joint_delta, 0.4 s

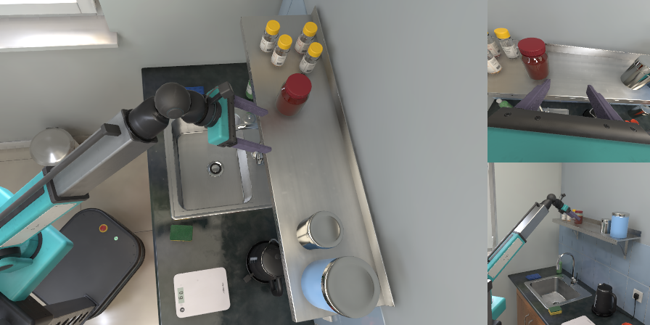R joints 30 130 263 -17 -77 15, 710 -469 1586, 53 -63 -57, -77 -64 0, 93. Torso joints 716. Camera 337 -548 2359, 33 8 -94, 59 -80 13

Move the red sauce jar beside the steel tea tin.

R423482532440497563500
